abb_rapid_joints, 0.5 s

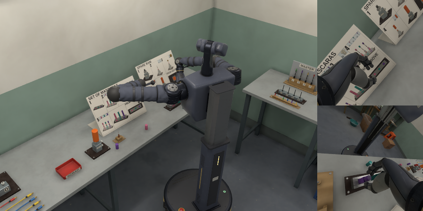R joints 78 20 -97 56 117 -97 -126, 526 -136 102, -1 0 -100, -94 34 1, 26, tips 15 27 125, 24 67 125, 7 67 125, -10 40 66, -21 40 59. L joints 104 72 -123 129 43 -56 75, 468 281 169, 0 -1 -100, -100 0 0, 31, tips 15 -24 125, 24 -70 125, 7 -70 125, -10 -41 66, -22 -39 60. Torso joints 725. Base. Camera -1287 996 1494, 72 -36 -59, -45 -89 0
T_ROB_R: MoveAbsJ [78.2,20.0,-96.9,55.6,117.3,-96.9,-125.7], vmax, fine, tool0;
T_ROB_R: g_MoveTo 25.5;
T_ROB_R: Set_thumb [14.9,26.5,124.7];
T_ROB_R: Set_index [23.5,66.8,125.1];
T_ROB_R: Set_middle [6.5,67.3,125.4];
T_ROB_R: Set_ring [-9.7,40.0,65.9];
T_ROB_R: Set_little [-21.1,39.5,59.1];
T_ROB_L: MoveAbsJ [104.3,71.6,-123.4,128.8,43.4,-56.0,74.8], vmax, fine, tool0;
T_ROB_L: g_MoveTo 30.8;
T_ROB_L: Set_thumb [15.2,-23.9,124.7];
T_ROB_L: Set_index [23.9,-69.8,125.5];
T_ROB_L: Set_middle [6.5,-69.6,125.0];
T_ROB_L: Set_ring [-9.9,-40.6,65.6];
T_ROB_L: Set_little [-21.5,-38.8,59.8];
Set_torso [725.1];
Set_base [0.0,0.0,0.0];

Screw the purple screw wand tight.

T_ROB_R: MoveAbsJ [78.2,19.7,-96.9,55.0,117.3,-97.1,-126.0], vmax, fine, tool0;
T_ROB_R: g_MoveTo 17.9;
T_ROB_R: Set_thumb [14.9,32.5,124.7];
T_ROB_R: Set_index [23.5,62.8,125.1];
T_ROB_R: Set_middle [6.5,62.3,125.4];
T_ROB_R: Set_ring [-9.8,39.9,65.9];
T_ROB_R: Set_little [-20.9,39.6,59.1];
T_ROB_L: Set_thumb [14.5,-24.0,124.7];
T_ROB_L: Set_index [23.9,-69.5,125.5];
T_ROB_L: Set_ring [-9.9,-40.4,65.0];
T_ROB_L: Set_little [-21.3,-38.7,59.8];
